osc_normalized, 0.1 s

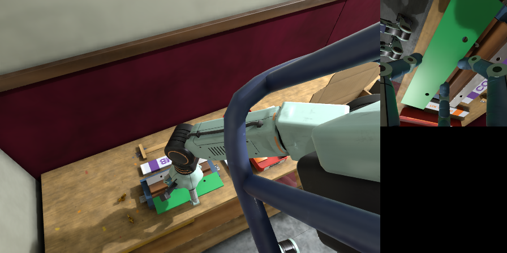R 319 303 83, 4 1 -100, 100 9 4, 56, tips 0 -45 145, 27 17 143, -26 17 143. Base. Camera 2 374 783, 61 -18 -77, -31 -95 -3

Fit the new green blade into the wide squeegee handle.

[0.056, 0.003, -0.020, 0.010, -0.032, 0.005, 0.42, 0.000, 0.000, 0.000, 0.000, 0.000, 0.000, 0.000, 0.000, 0.000, 0.000, 0.000, 0.000]
